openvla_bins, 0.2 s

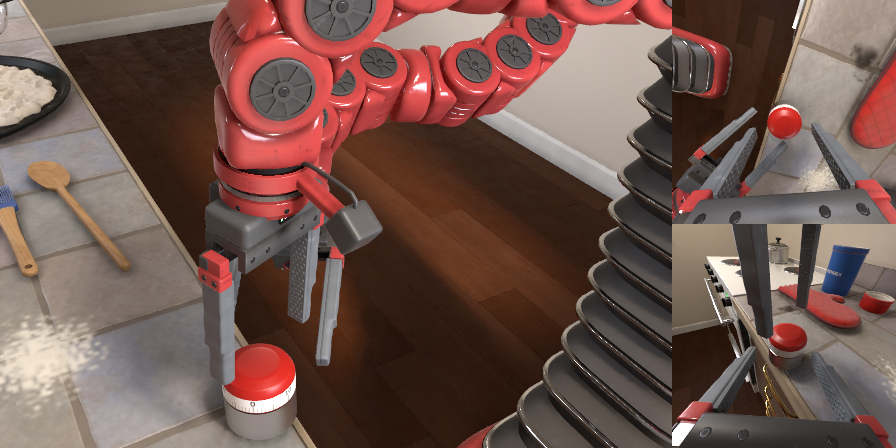R -57 109 641, -9 86 -51, -100 -6 8, 80. L -59 89 579, -8 81 58, -61 43 -67, 80. Camera 488, 0 -84 -55

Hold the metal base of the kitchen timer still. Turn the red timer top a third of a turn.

130 100 133 152 132 126 255 130 111 110 128 128 128 254
